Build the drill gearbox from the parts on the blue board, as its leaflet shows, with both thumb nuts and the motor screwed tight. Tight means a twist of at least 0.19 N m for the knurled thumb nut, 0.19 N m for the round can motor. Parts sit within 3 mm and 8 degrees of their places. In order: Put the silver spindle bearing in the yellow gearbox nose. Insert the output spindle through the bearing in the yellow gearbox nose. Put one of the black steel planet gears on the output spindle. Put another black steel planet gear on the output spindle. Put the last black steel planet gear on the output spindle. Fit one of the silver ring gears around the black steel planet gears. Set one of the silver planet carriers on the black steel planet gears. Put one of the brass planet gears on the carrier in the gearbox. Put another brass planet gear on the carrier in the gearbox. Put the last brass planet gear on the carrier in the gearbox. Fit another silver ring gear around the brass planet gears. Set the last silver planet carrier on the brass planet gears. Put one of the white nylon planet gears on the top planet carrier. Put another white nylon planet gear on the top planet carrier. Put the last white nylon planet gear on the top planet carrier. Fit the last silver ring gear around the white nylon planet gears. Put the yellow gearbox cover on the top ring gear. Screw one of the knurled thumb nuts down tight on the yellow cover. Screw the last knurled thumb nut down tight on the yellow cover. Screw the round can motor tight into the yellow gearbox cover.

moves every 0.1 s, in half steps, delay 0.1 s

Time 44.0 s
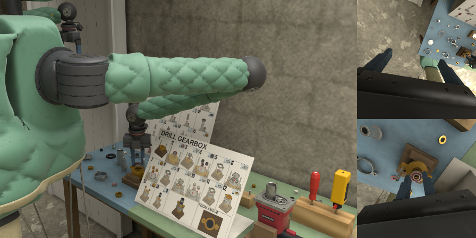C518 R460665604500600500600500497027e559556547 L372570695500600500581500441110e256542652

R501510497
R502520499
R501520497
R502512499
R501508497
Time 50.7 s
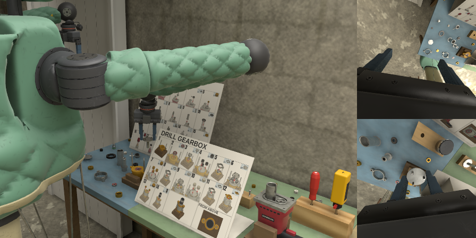C518 R469643619500600501600500497044e560542545 L372570695500600500581500441110e256541652

R457536416e501534502
R468570440e496558512
R485578467e491554520
R495560487500502500500e491544517 Le510504508
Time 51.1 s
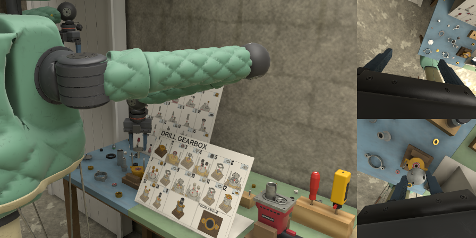C518 R461651604500600500600500498044e561545544 L372570695500600500581500441110e256541652

R500530496
hold
hold
hold
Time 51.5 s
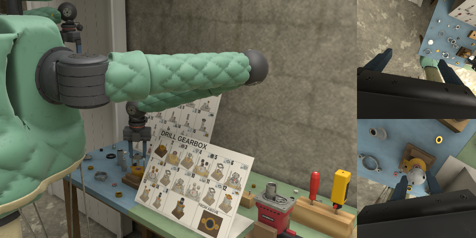C518 R460658604500600500600500497044e560550546 L372570695500600500581500441110e256541652

R501508497
R501518497
R501520497
R501516497
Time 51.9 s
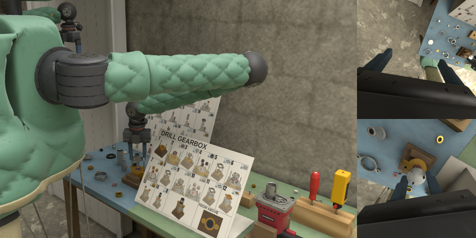C518 R460660603500600500600500497044e560552546 L372570695500600500581500441110e256541652

R501526497
R501536497
R501540497
R501532497e489520513
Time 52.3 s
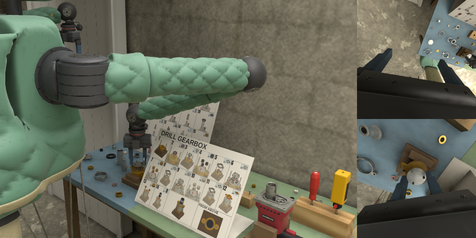C518 R461667604500600500600500497044e559556547 L372570695500600500581500441110e256541652

R501518497e493508511
Re493504509
hold
hold
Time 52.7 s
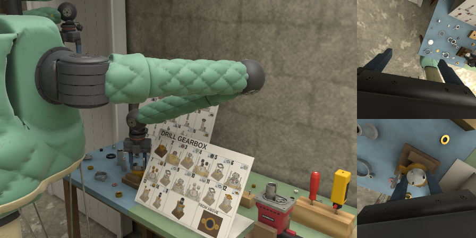C518 R461670603500600500600500497044e558558548 L372570695500600500581500441110e256541652

R501498497500498500510
R501498497500498500509
hold
hold
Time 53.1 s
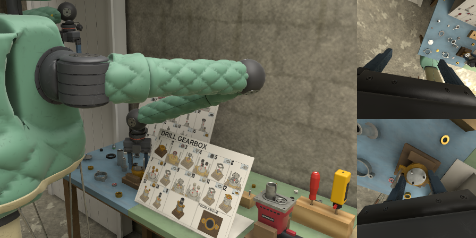C518 R461670603500600500600500497053e558558548 L372570695500600500581500441110e256541652

R501494497
R501476497
R499454498
R497424499
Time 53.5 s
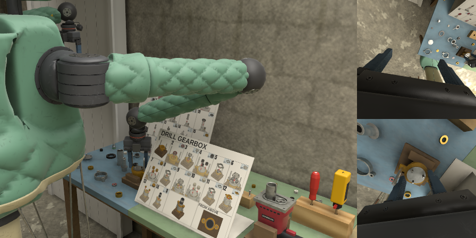C518 R461667603500600500600500497053e559557547 L372570695500600500581500441110e256541652

R492406502e501444502
R482406520e489444521 Le509500507
R465424542e473458544
R452464564500498500500e455488569
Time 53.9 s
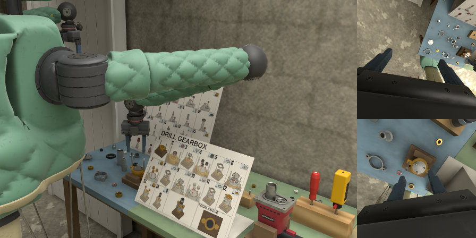C518 R458650606500600501600500497053e559547547 L372570695500600500581500441110e256541652

R444494582500496500500
R440518590
R441520589500498500500
R442520586500496500500e430524582
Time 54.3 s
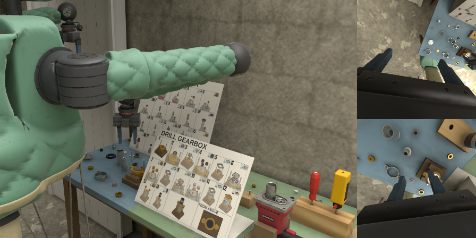C518 R446650624500600500600500499053e549547562 L372571695500600500581500441110e256541652

R442520586
R440518587503496501500
R442520586
R444522585503498501500e421532566
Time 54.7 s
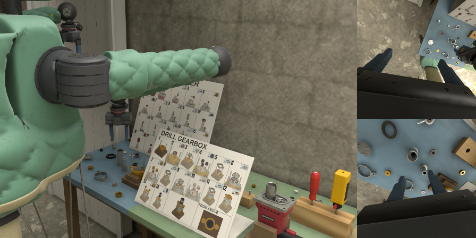C518 R434654642500600499600500502053e535551578 L372570695500600500581500441110e256541652

R445522587502496499500
R441522589
R441522584
R441522584503498501500e412544551
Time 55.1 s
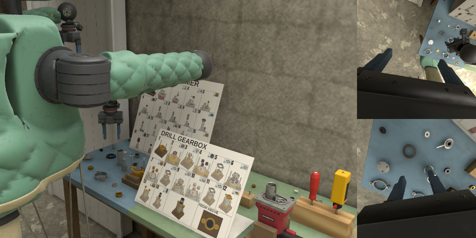C518 R422660661500600499600500504053e519557590 L372570695500600500581500441110e256541652

R443522583503496501500e408540548
R440528583e397542550
R442534582e396550544
R455538565e408548534
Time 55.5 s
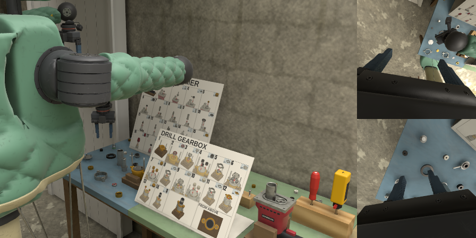C518 R409665679500600500600500506053e502564600 L372570695500600500581500441110e256541652

R468538545
R486522520
R498506504
R503496498
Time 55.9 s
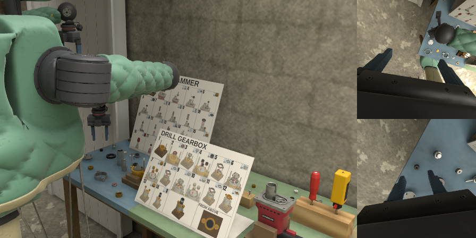C518 R403672687500600500600500506053e489570604 L372570695500600500581500441110e256541652

hold
R499500498500500500478
R499518498
R501538497
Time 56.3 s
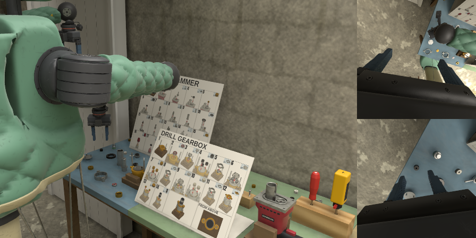C518 R404672687500600500600500506053e489571604 L372570695500600500581500441110e256541652

R502554496
R501556497
R501544497e471538501
R501530497e473526502
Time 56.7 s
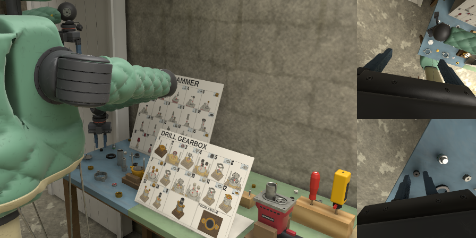C518 R404684687500600500600500506031e487578604 L372570695500600500581500441110e256541652

R501510497
hold
R501496497
hold
R501498497500500500469
hold
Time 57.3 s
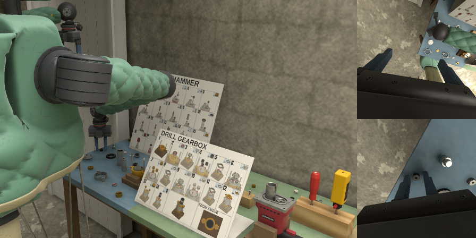C518 R404687687500600500600500506031e485579604 L372570695500600500581500441110e256541652

hold
hold
R501492497
R507470491
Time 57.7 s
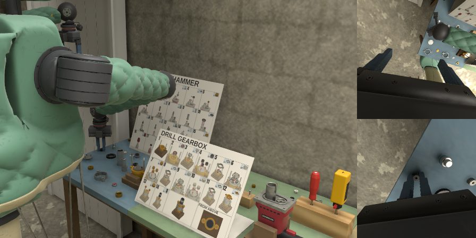C518 R404687687500600500600500506015e485580604 L372570695500600500581500441110e256541652

R517446482
R537432464
R558430444e570454481
R566436432e582454469
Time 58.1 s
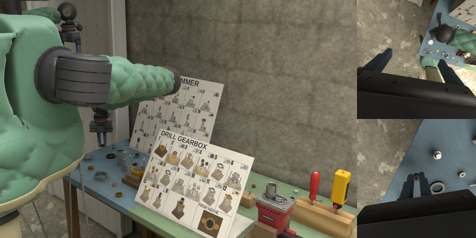C518 R407678684500600500600500506015e493574602 L372570695500600500581500441110e256541652

R572440426e585458463
R572446422e581462461
R569450421e577464458
R567454418e576472452
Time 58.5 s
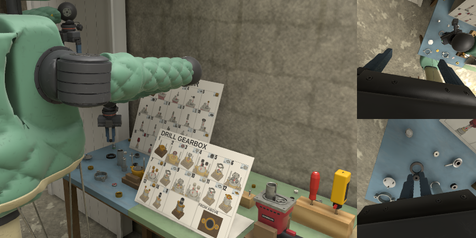C518 R422666670500600501600500506015e512562594 L372570695500600500581500441110e256541652

R569456412498496501500e576468448
R566458411498486501500
R567460409500478500500
R564462408499474498500
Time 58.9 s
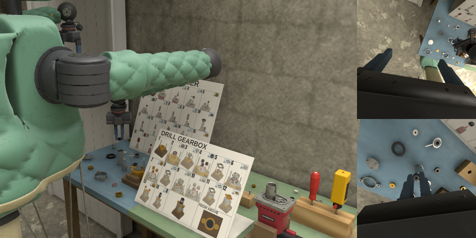C518 R435657653500600501600500510015e529554582 L372570695500600500581500441110e256541652

R561466407497472499500e562472440
R559470404497472499500e558468437
R556470403500472500500
R554476400500472500500
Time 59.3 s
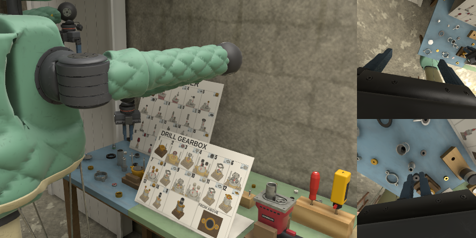C518 R448650634500600501596500529015e544546568 L372570695500600500581500441110e256541652

R550484397499470498500
R539514402497472499500e540498443
R527542414497472499500
R514560445498482501500
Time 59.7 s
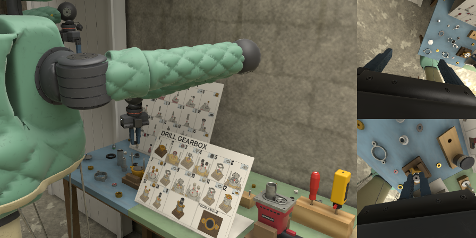C518 R457648614500600501588500547015e556543553 L372570695500600500581500441110e256541652

R505562474500492500500
R502540492
hold
hold
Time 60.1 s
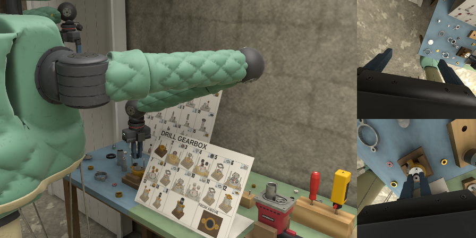C518 R459660607500600500584500555015e557549550 L372571695500600500581500441110e256541652

hold
hold
R501518497
R502536499e491526512
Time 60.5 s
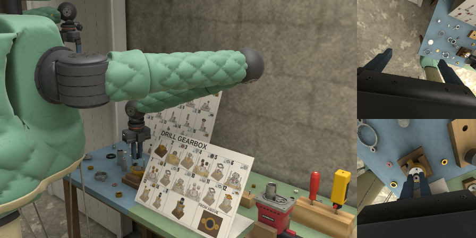C518 R459660607500600500584500555015e557549550 L372570695500600500581500441110e256541652

R501534497e491524512
R501520497e491512512
R500516496e492516510
R499512498
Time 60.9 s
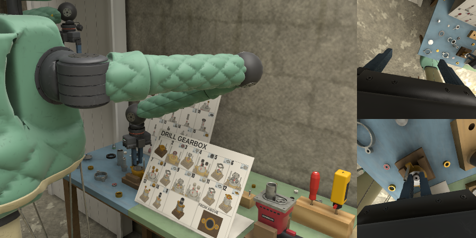C518 R459667607500600500584500555015e557553551 L372571695500600500581500441110e256541652

R500510496
R501504497
hold
hold
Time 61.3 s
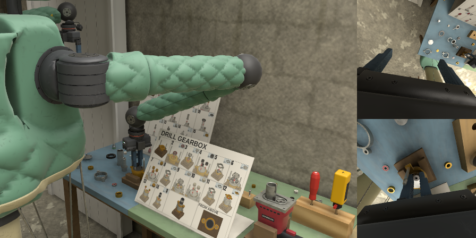C518 R459669607500600500584500555015e556555551 L372570695500600500581500441110e256541652

hold
R501496497500500500510
hold
hold
hold
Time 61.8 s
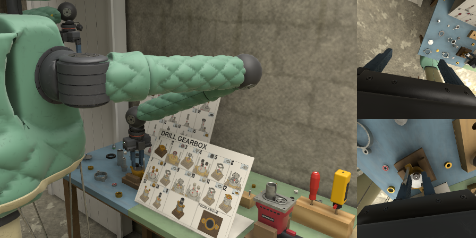C518 R459669607500600500584500555025e556555551 L372570695500600500581500441110e256541652

R501488497
R503466498
R514438496
R534418494
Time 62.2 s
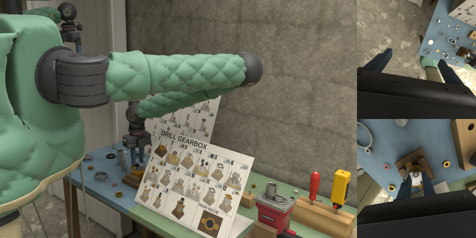C518 R460664607500600500584500555025e557553551 L372570695500600500581500441110e256541652

R554412493500502500500e527436451
R573414493500504500500 Le510506508
R586422495500506500500
R592436494500508500500
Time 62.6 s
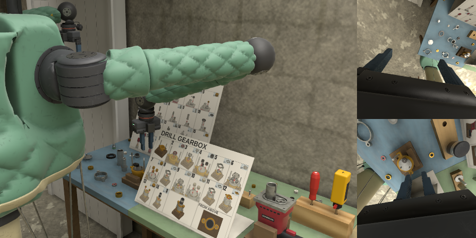C518 R472647606500600501585500553025e563540540 L372570695500600500581500441110e256540652

R597444495500508500500e528464422
R603458497500508500500
R608470498499506498500
R610488497499506498500
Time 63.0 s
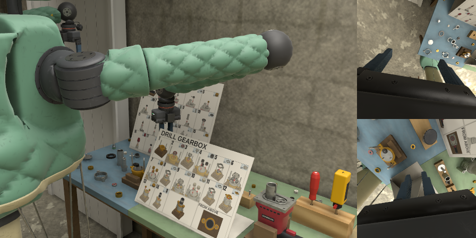C518 R493637606500600501588500548025e570533521 L372570695500600500581500441110e256541652

R609502500500506500500e515506444
R612516500500508500500e512508453
R608526498500508500500
R609536495500508500500
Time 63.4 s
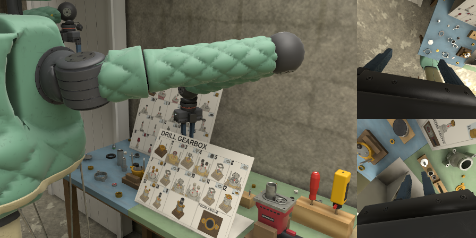C518 R515639606500600500590500544025e574533507 L372570695500600500581500441110e256541652

R604540491500506500500
R602544488501506497500e505524478
R605544484e505520478
R603544480e504524476 Le513502511
